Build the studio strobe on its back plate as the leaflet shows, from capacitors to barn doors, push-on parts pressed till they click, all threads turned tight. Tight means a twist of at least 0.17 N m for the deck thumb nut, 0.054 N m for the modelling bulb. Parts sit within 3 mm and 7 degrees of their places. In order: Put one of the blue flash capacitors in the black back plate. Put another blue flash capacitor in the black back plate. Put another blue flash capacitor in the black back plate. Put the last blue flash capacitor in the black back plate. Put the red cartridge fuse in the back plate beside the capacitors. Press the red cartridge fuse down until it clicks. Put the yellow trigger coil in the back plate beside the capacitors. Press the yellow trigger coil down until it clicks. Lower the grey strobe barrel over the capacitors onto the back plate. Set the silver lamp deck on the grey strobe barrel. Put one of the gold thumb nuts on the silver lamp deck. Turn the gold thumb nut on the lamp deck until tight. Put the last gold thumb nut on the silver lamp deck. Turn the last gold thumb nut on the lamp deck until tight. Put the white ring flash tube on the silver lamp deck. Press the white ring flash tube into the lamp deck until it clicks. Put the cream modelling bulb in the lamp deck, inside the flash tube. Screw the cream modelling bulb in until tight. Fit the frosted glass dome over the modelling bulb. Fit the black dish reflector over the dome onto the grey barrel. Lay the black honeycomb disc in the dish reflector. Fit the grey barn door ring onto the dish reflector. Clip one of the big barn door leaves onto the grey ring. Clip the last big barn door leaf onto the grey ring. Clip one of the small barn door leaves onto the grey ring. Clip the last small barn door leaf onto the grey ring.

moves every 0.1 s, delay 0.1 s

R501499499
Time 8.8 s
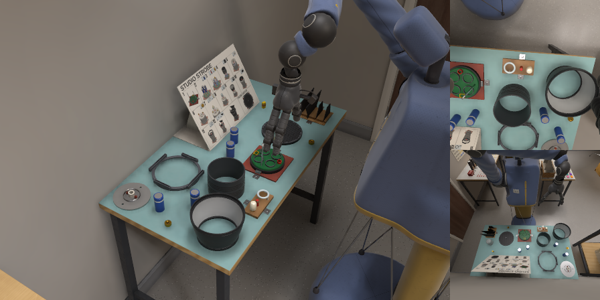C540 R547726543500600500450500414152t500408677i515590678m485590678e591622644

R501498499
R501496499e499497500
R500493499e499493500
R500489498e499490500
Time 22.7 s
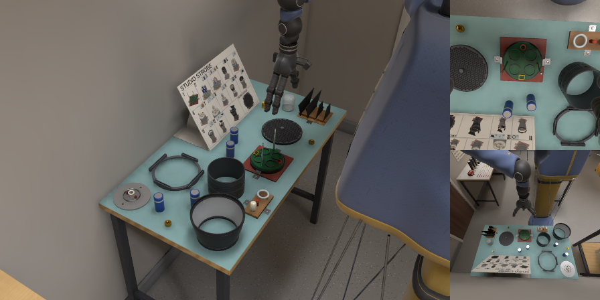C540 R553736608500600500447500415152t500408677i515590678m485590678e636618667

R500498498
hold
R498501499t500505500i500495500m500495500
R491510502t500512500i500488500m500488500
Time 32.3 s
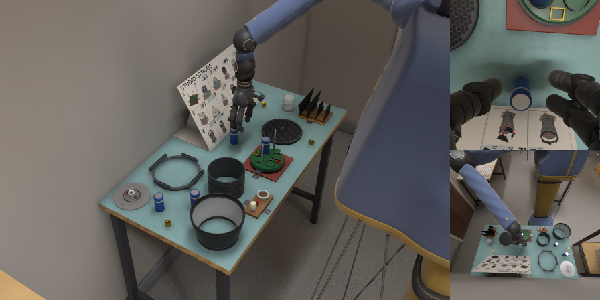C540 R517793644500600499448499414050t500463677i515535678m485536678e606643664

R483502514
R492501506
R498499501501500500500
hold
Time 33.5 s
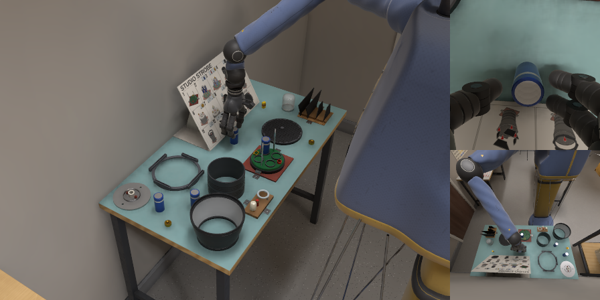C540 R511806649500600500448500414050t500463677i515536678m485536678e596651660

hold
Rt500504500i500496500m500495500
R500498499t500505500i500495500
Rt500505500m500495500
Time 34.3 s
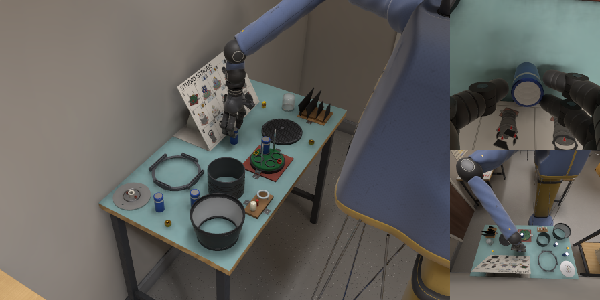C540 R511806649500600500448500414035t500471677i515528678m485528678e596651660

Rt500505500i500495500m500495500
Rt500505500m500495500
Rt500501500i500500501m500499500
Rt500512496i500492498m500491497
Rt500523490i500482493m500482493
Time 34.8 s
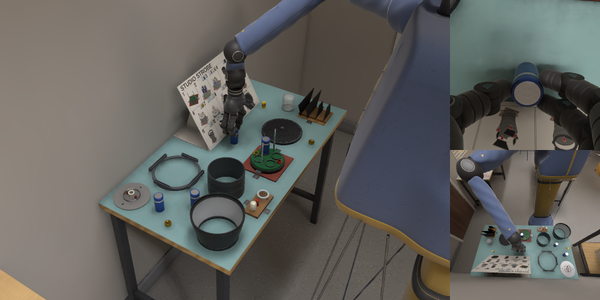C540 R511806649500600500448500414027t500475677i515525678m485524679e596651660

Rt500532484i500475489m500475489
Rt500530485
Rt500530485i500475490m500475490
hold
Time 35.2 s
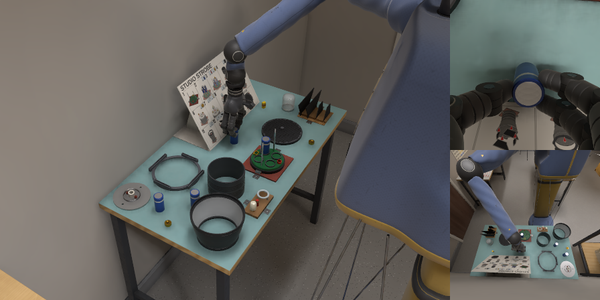C540 R511806649500600500448500414023t500478676i515523678m485523677e596651660

Rt500530486
R501496498
R502486494
R503475487
R506465476
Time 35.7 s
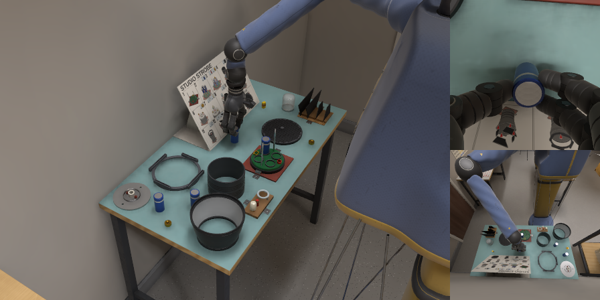C540 R511803647500600500448500414023t500478676i515523678m485523677e597650660

R509460465
R511458460e509480504
R513458459499500500500e508480503
R518460461e513481504
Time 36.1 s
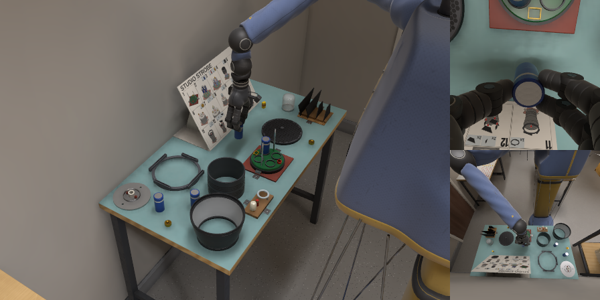C540 R515786632499600501448500414023t500478676i515523678m485523677e602642663

R526463463
R538471470
R548478479498500499500
R555490488e549498508
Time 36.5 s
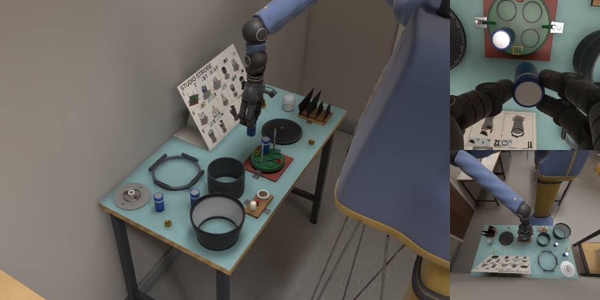C540 R529771619498600500448499414023t500478676i515523678m485523677e612634665

R556501495e550501506
R544521498499500500500e538512502
R530539499e520520500
R514543499
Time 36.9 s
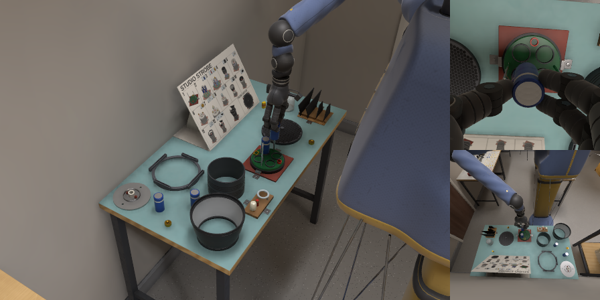C540 R551777617498600499448498414023t500478676i515523678m485523677e631636667

R504540499
R501530499
R501519499
R501507499
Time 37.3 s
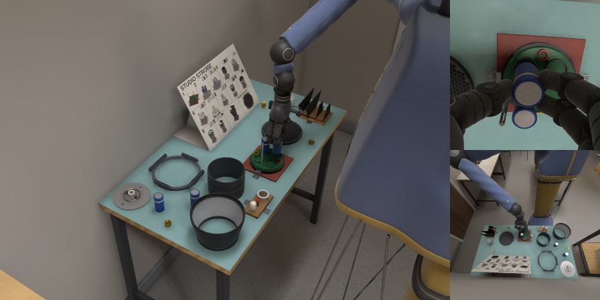C540 R553793617499600498448498414023t500478676i515523678m485523677e630645667

R501501498
hold
hold
R500498499
hold
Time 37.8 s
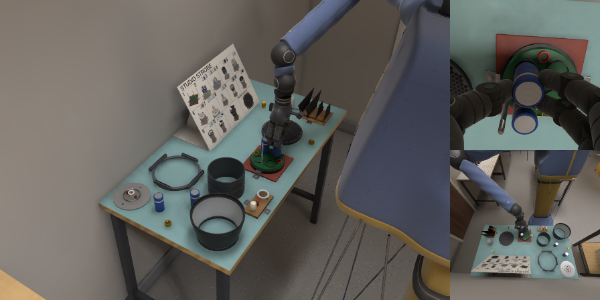C540 R553795617498600498448498414023t500478676i515523678m485523677e630646667

R500499499
R500501499i500474489
R500502499
R500503499
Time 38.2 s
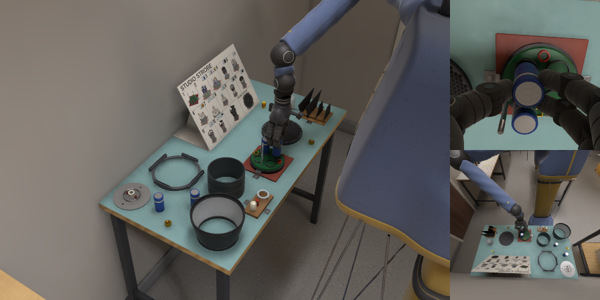C540 R553795617498600498448498414023t500478676i515523678m485523677e630647667

R500503499e497499500
R500503498e496501499
R500503498
R501505498
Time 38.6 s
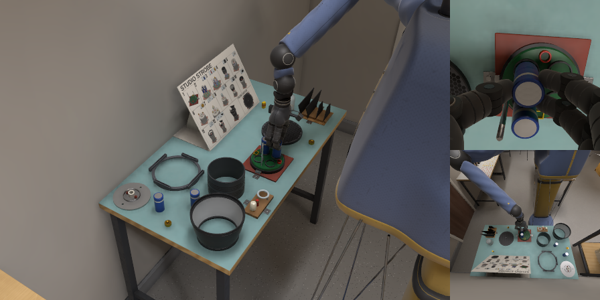C540 R553797617499600498448498414023t500478676i515523678m485522677e628647667

R501506499
R501507499
R501507499
hold
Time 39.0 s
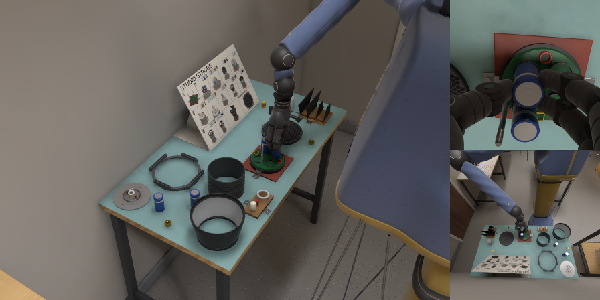C540 R553799617498600498448498414023t500478676i515523677m485522677e628648667

Ri500476491
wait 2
R501501499t500516494i500487496m500487496
R501498498t500499500i500499500m500499500
R501497498t500498500i500501500m500501500
R501494499t500498500i500502500m500503500
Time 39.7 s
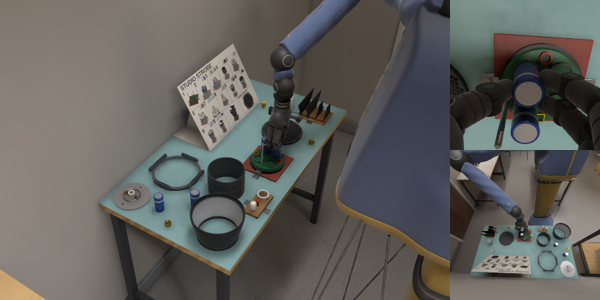C540 R553799617498600498448498414024t500477676i515524678m485523678e628648666

R501483499t500497500i500503500m500504500
R500470498t500492500i500507500m500508500
R500456498t500489501i500511500m500511500e510478501
R497448496500501499500i500508500m500508500e507472502
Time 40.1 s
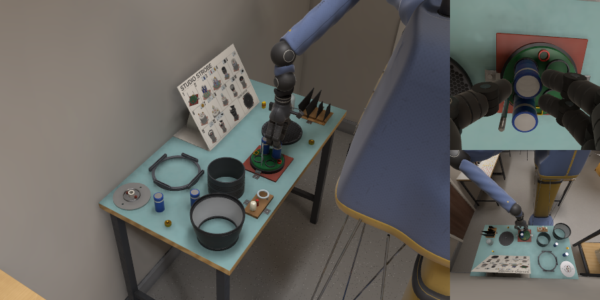C540 R553792617498600498448498414033t500473676i515528678m485528678e631645667

R484456487500506499500t500494500
R469469476500511499500
R459489469500514498500
R453503465501515499500e436507491
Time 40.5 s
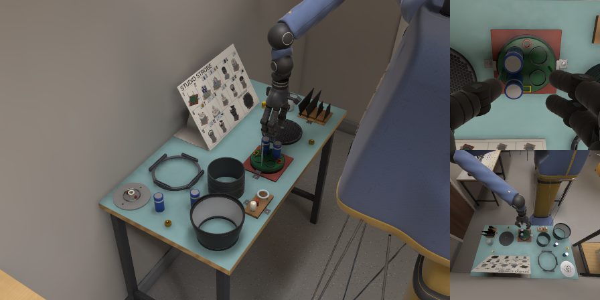C540 R546774612498600498441497419050t500463676i515536678m485535678e626636667

R453510464501516499500e436510488
R454509463500516500500e440513484
R455509463500516500500e444516482
R456509464501516500500e446515480
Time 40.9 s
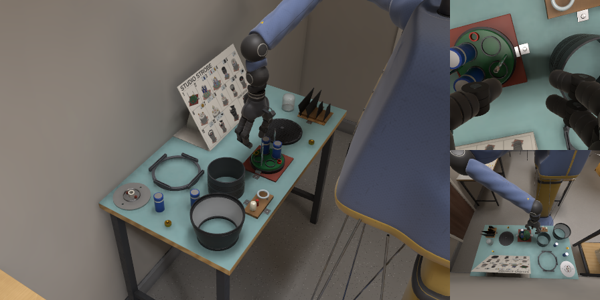C540 R525778597500600499423499436051t500463676i515536678m485536678e597640661

R455510463501516501500e447515477
R453509464500516501500
R454509464500516500500
R454509464500516500500e455517471
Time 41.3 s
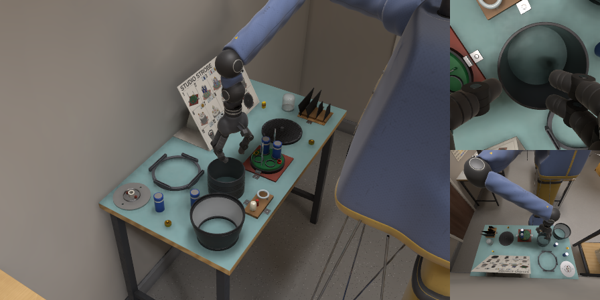C540 R508782583500600500411500454051t500463676i515536678m485536678e572647650

R454510464501516501500e455515468
R455510464501516501500
R460511468500514501500
R467513474500512501500
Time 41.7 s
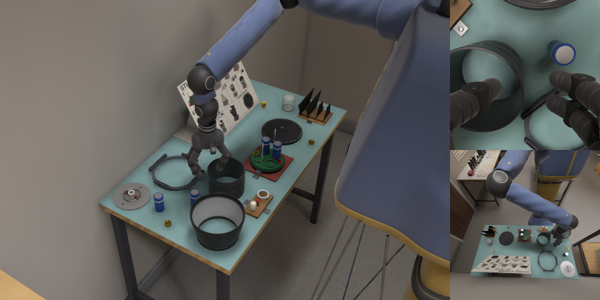C540 R484787565501600500402501481051t500463676i515536678m485536678e551654636

R480514484500507501500
R492514492500503501500e491510489
R498508498e497504496
Re500503499
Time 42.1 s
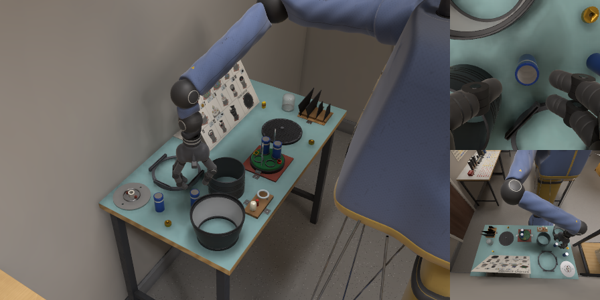C540 R474794557501600500400501494051t500463676i515536678m485536678e543661627

hold
hold
R501512497
R501525496
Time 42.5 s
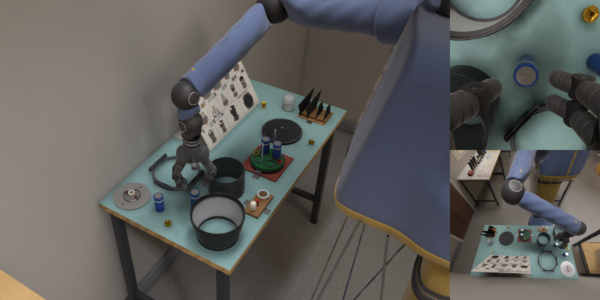C540 R474794557500600500400500493051t500463676i515536678m485536678e543661627

R502527497501500500500
R501520499
R501511499
hold
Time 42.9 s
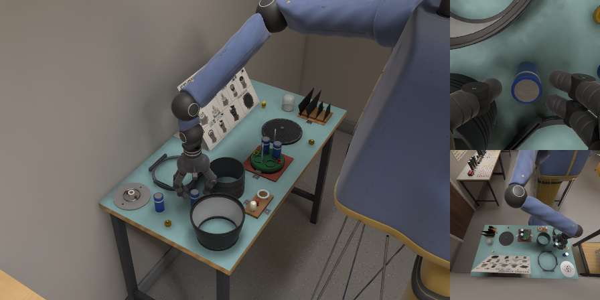C540 R475804556501600500400501493051t500463676i515536678m485536678e542669624

hold
hold
Rt500503500i500496500m500496500
Rt500504500i500495500m500495500
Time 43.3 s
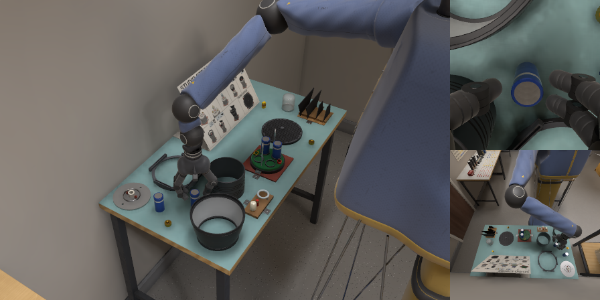C540 R475806556500600500400500494051t500463676i515536678m485536678e543669624

Rt500504500i500495500m500495500
Rt500504500i500495500m500495500
Rt500504500i500495500m500495500
Rt500504500i500495500m500495500
